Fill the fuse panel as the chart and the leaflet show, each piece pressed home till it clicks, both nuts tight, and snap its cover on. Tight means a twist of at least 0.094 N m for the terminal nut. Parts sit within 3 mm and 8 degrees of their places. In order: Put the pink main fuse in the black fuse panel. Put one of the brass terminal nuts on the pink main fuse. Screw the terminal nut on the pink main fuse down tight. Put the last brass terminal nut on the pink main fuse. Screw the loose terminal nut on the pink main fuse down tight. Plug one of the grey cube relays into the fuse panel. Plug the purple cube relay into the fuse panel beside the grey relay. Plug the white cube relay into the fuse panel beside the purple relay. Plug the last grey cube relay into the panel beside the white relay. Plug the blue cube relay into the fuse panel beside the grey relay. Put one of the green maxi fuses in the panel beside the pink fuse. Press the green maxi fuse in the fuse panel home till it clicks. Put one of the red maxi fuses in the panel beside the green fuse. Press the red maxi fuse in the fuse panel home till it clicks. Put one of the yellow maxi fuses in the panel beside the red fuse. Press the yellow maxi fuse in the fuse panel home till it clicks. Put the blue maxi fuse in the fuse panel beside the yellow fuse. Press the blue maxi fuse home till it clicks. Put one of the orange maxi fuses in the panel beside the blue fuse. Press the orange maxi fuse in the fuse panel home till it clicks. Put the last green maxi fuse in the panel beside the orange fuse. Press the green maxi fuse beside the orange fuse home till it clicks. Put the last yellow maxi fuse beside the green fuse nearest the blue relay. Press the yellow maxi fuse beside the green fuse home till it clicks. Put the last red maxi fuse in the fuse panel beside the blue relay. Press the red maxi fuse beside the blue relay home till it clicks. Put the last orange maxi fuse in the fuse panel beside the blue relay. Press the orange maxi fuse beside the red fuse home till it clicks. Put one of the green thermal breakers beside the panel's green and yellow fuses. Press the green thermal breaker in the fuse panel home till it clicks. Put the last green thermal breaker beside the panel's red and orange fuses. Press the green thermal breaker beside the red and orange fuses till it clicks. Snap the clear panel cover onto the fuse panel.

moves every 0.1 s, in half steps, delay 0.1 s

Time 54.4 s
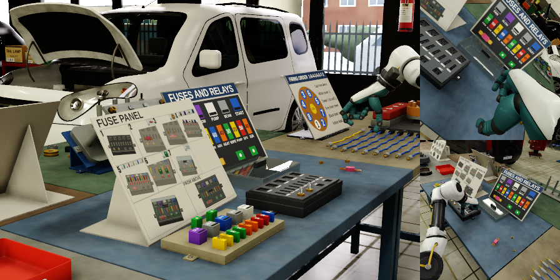C511 R611575664499600502411498545034t516511618i516576607m506544574r490540567l479539560e707557667

R505516538502538499500t500510489i500497500
R505516538502538499500t499500501i500497499r500500499
R504514536502538501500t500507500i501490497m500500498r500500497l500501498
R504516536504538501500t500503498i500498500m500499500r500500499l500501500
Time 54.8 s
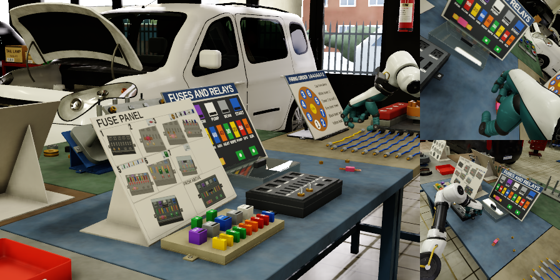C511 R612578671499600503423498564026t516517610i517572607m506544574r490540566l479539560e705562664

R505516538504538501500t501510494i501494498m500500498r500501499l500500499
R505516538502538501500t502516493i502490496m500500497r500500497l500500497
R507514538502538501500t500498500i499505501m500500501r500500501l500500501
R507514538502538501500t500493502m500500502
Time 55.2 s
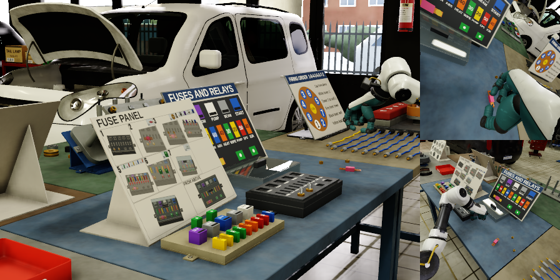C511 R613582680499600505447496584007t517531604i518563604m506543572r490540564l479539557e701567657

R505514538502538501500r500500502l500500502
R505514538502538501500m500500501r500500501
R505516538502538499500
R507516538502538499500
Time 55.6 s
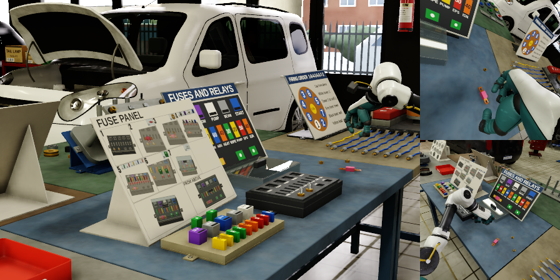C511 R614586689500600506471495596021t517522606i517573607m506543574r490540566l478539559e696569653

R507514538502538501500
R507514538502538501500
R505514538502538501500
R505514538502538501500
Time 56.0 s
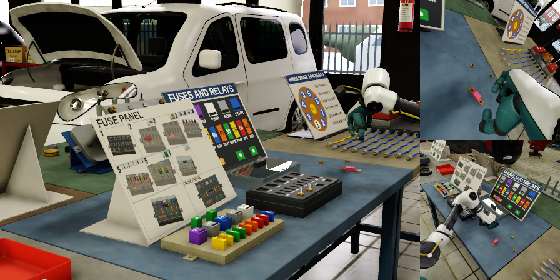C511 R615590697501600506498494600021t517522606i517573607m506543574r490540566l478539559e689569650

R507514538502538501500
R507516538502538501500
R506524542502532501500
R507534544502526499500
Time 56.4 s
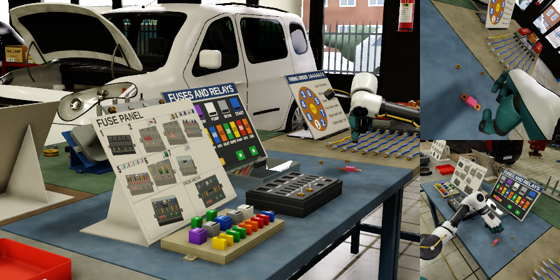C511 R615594705502600507523493597021t517522606i517573607m506543574r490540566l478539559e682566648

R508554533502516499500
R506566519
R504564507
R502546501
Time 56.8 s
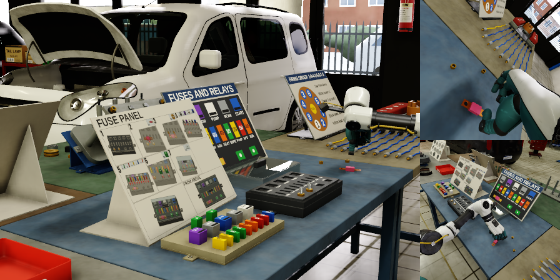C511 R616607711503600507530492595021t517522606i517573607m506543574r490540566l478539559e680566646

R501526498
hold
hold
hold
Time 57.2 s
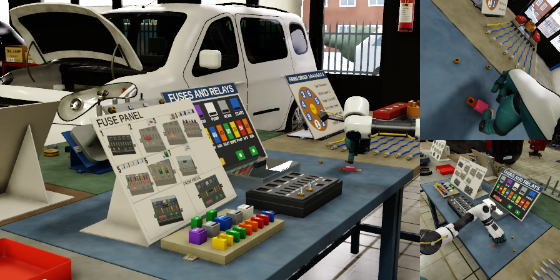C511 R616611711503600508530492595021t517522606i517573607m506543574r490540566l478539559e679567645

hold
hold
R503492497
R503490497
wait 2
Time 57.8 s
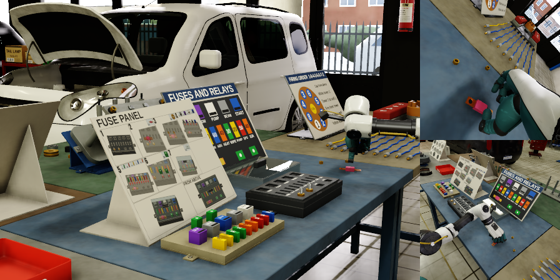C511 R616610711502600508530492595021t517522606i517573607m506543574r490540566l478539559e680567645

R503498497t500501500i500499500
R500508494t501505500i501496500
R500518492
R497524490i500496501
R498522494i500496501
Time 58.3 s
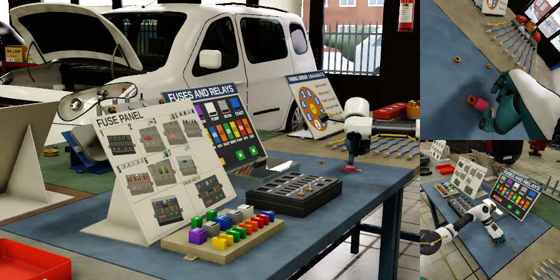C511 R616613710503600508530492595015t517526606i517569607m506543574r490540566l478539559e679568643

R501522496t500501500i500495500
R501518498t500502500i501495500
R503510497t500503500i501495500
Rt500503500i501495500
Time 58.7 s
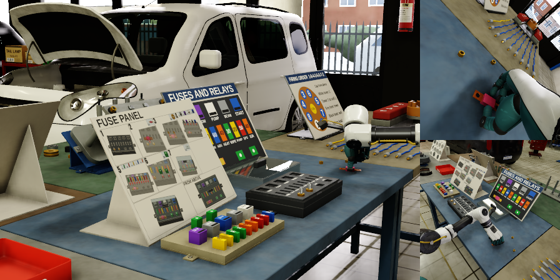C511 R616618709503600508530492595010t517528606i518564608m506543574r490540566l478539559e678568642

Rt500503500i500495500
Rt500499500i500499500
Rt500502499i500497498m500500499r500500499l501500499
Rt500505497i501494496m500500497r500500497l501500497
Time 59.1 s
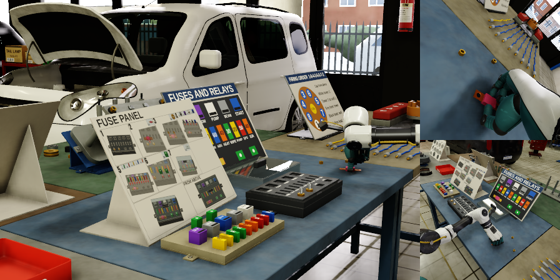C511 R616618709503600508530492595008t517529607i518561609m506543574r490540566l478539559e678568642

R501490498t501507497i501493496
R501480498m500500497r500500497l501500497
R502462499t501507497i502491496m500500497r500500497
R502444499500498500500m500500497r500500497l500500498
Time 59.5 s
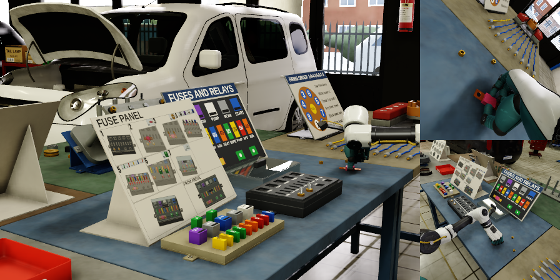C511 R616617709503600508530492595006t518531606i518561608m506543571r490540563l479539556e679568642

R501424498500488500500t500507496m500500497r500500497l500500498
R500414492500476500500
R489422468500466500500m500500497r500501497l500501498
R474440439498462501500
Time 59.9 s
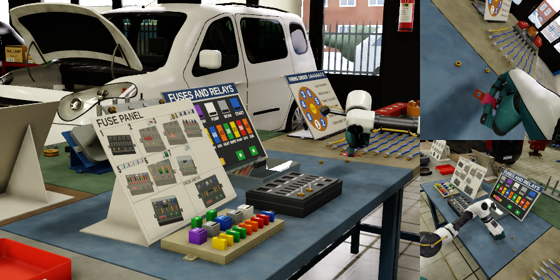C511 R615602709501600508519492598006t518531607i519561608m506543567r490540559l479540554e684568648

R463466415498462501500m500500497l500501498
R458484406500462500500m500501498r499501499
R455494405500462500500
R453496405500462500500
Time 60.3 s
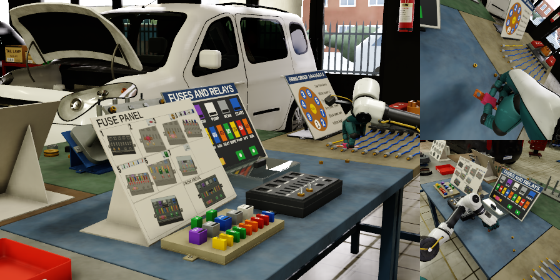C511 R609596695499600508496492600006t518531607i519561608m506544564r490541557l478541552e685571644

R456498407500462500500m500501499r500501499l500501499
R456498407500462500500
R456496407501460502500
R455496405499460502500
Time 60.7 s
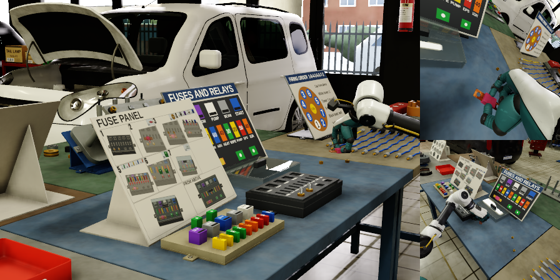C511 R598596673498600508466492594007t518531607i519561608m506545563r490542556l478542551e681578629

R455496405500462500500
R455496405500462500500
R456496407500462500500
R458496408499462502500
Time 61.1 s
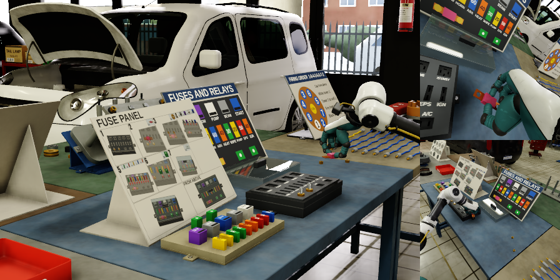C511 R589596657496600507445492583007t518531607i519561608m506545563r490542556l478542551e679579619

R458496408499462502500
R458498406501462502500
R455496405500464500500
R455496405500468500500
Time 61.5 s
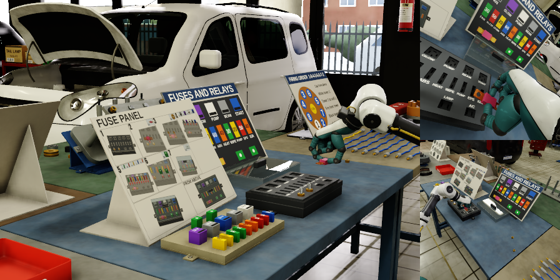C511 R579596635494600505423492563007t518531607i519561608m506545563r490542556l478542551e674579604

R455496403498480501500
R454498401
R456496407
R461496418
